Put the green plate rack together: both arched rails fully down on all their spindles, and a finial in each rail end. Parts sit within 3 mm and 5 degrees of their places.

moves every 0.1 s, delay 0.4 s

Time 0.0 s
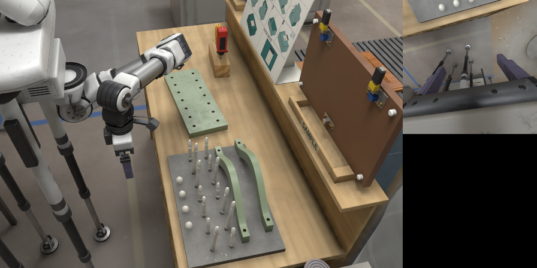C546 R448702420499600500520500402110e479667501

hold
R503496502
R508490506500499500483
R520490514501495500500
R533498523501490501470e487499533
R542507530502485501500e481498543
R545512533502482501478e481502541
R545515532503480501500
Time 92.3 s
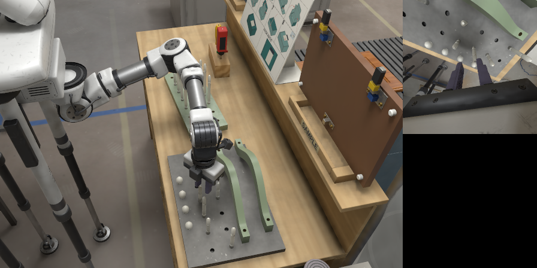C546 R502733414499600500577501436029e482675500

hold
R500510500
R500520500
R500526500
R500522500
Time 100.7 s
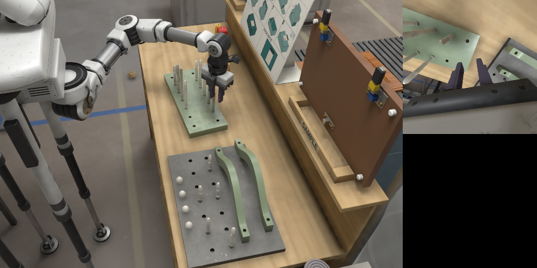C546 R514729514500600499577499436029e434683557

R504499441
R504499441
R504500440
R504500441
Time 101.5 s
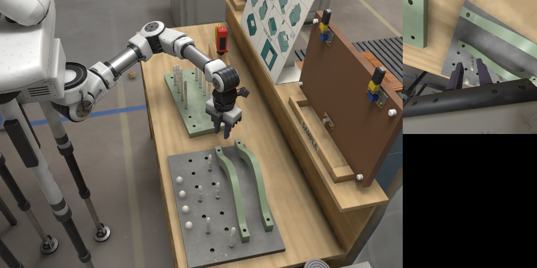C546 R517728463499600499577500436029e464678535

R504501441
R504501441
R504501441
R504502441
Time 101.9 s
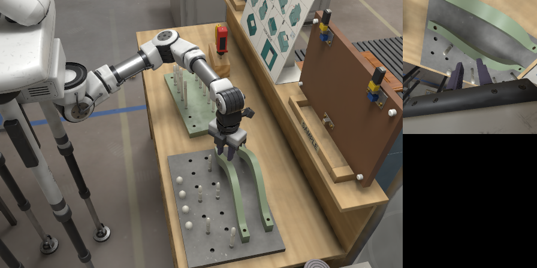C546 R519728440499600499577500436029e475677517

R504504441
R504504442
R503506443500500499500
R503508446
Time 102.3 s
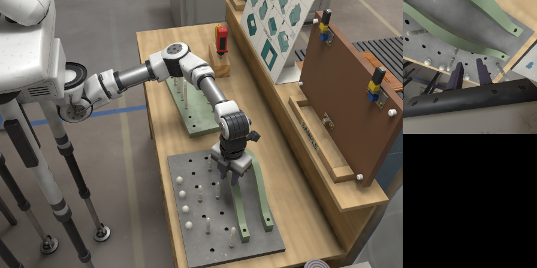C546 R521728419499600499577500436029e482677502

R502511459
R502514476
R501510491
hold
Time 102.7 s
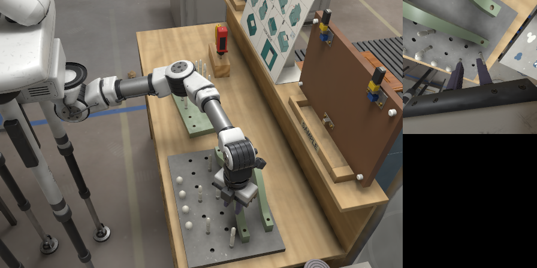C546 R522731393499600499577500436029e486679474

R500500500
hold
hold
R500510500
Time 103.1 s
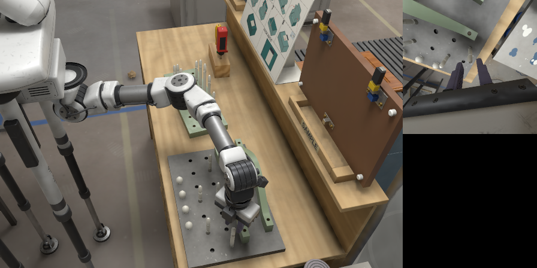C546 R523734386499600499577500436029e486681468

R500520500
R500526501
R501523500
R500514500
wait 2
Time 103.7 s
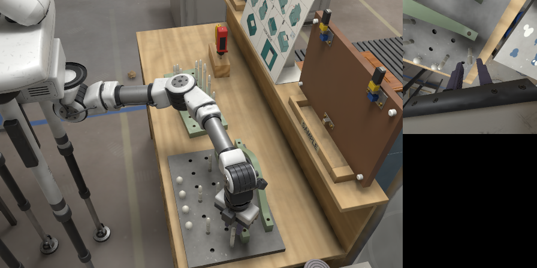C546 R523738386499600499577500436029e487683468

R501499500499500500471
hold
R500500500500500500500
hold
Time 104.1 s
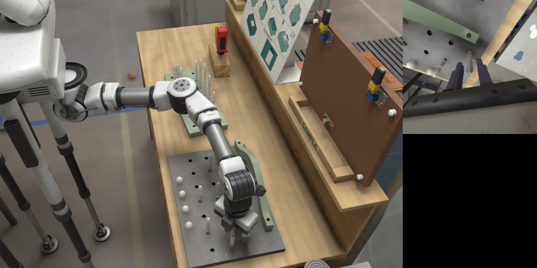C546 R523744386499600499577500436029e487686469

hold
hold
hold
hold
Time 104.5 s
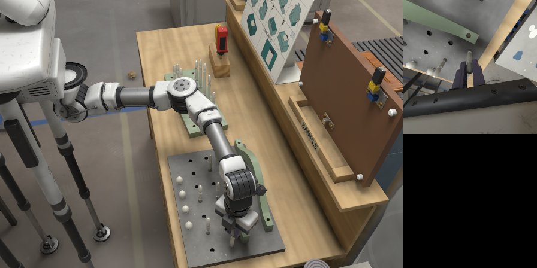C546 R523744386499600498577499436011e487686469

R500488501
R500473502
R499457508
R496451517
R494453530
R491460540
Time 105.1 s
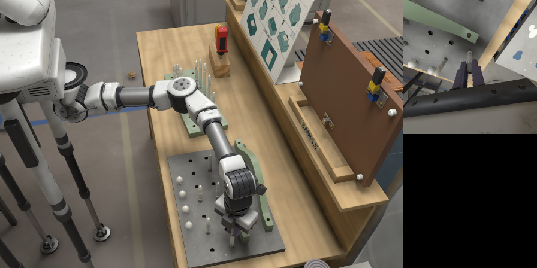C546 R523739387499600498577499436011e487684469

R489469548
R488476553
R487483556
R486487557
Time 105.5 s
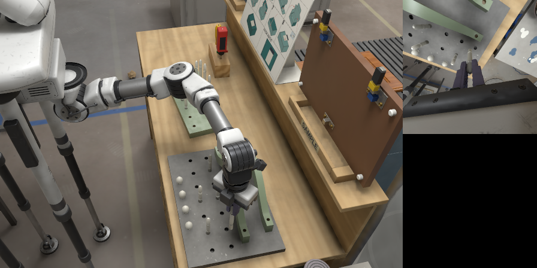C546 R521723395500600498577499436011e486676475

R486491558
R486493559
R486496559500499501500
R486498559
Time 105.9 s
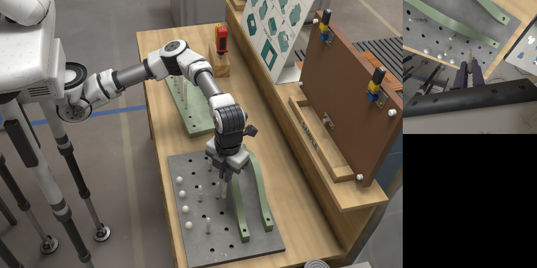C546 R516714416500600498577499436011e482670495

R486500559
R486501559
R486502558
R486502558
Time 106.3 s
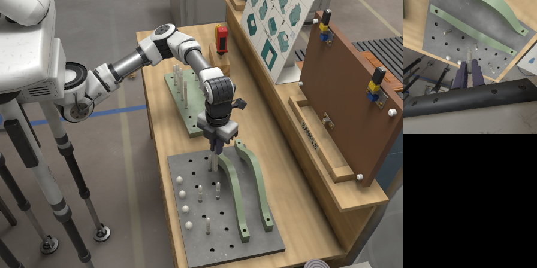C546 R509711443500600498577499436011e470669522

R486503559
R486503559e453500536
R486505559e451498532
R485506558
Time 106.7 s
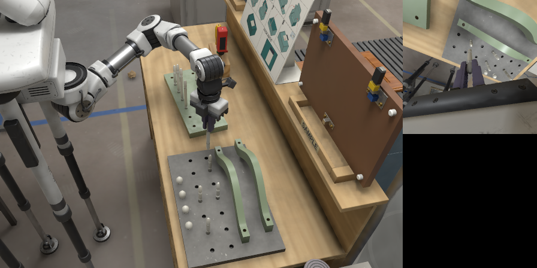C546 R503712466500600498577499436011e456672540

R485508558e455510525
R486510558e451500520
R486512558e450499517
R486515556
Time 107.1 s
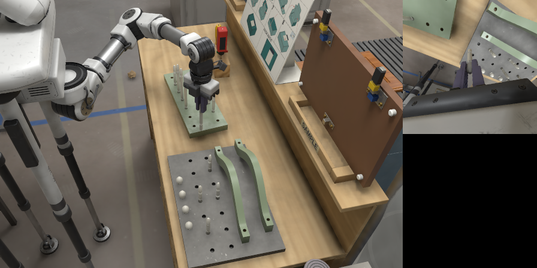C546 R497714490500600499577499436011e437674554

R487521553
R489528547
R492530532501501500500
R495528516
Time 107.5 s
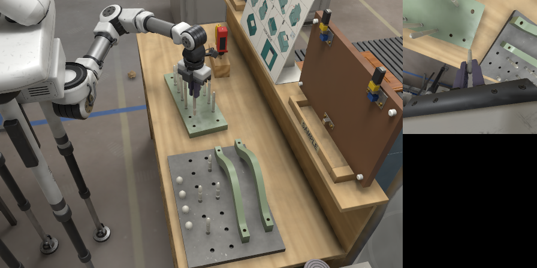C546 R492719513500600499577499436011e418676561

R498518505
hold
hold
hold
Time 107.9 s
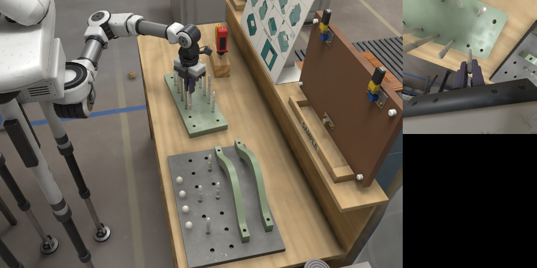C546 R488729526500600499577499436011e409682564

R500508500
R500516500
R500520500
R500517500
R500516500
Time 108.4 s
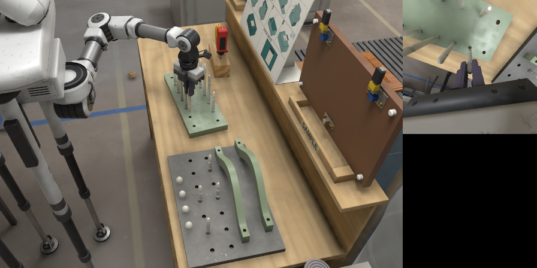C546 R488732527500600499577499436011e408685565

R500517501
R500517500
R500518500
R500512500
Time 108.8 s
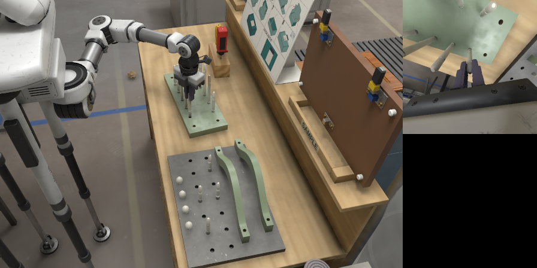C546 R488738527500600499577499436011e407688565

hold
R500504500
R500501500
hold
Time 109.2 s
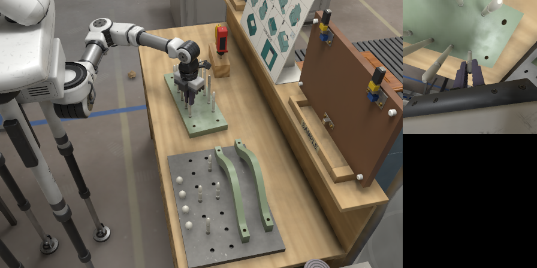C546 R488744527501600499577499436011e407691566

R500500500
hold
hold
R500500500500500500517
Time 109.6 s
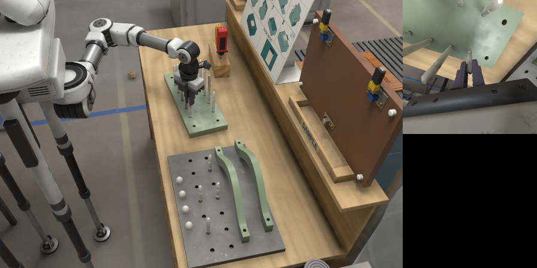C546 R488744527501600499577499436011e407690566

hold
hold
hold
hold
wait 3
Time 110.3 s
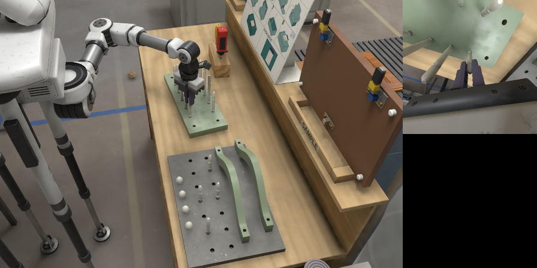C546 R488744527501600499577499436013e407690566

R500489500
R500477499
R502470495
R504472488
R508479473500502500500
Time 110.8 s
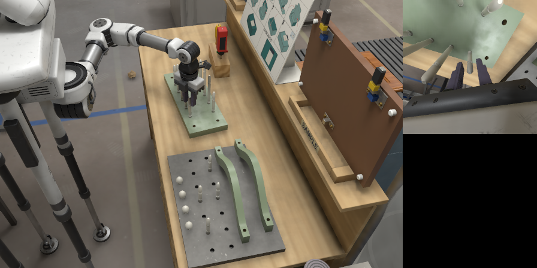C546 R488743527500600499577499436028e407690566

R512488459500503500500
R514496449500505500500
R515500447499506500500
R515502446499507500500
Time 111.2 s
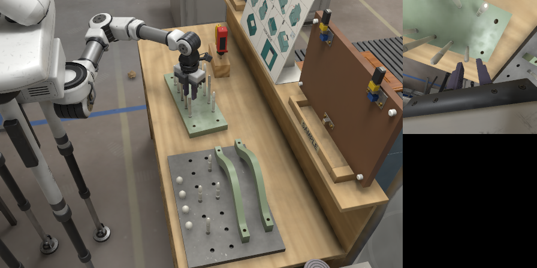C546 R489732524501600499577499436028e409685565

R515503446500507500500
R515505446500507500500
R515506447500506500500
R515507447499506500500
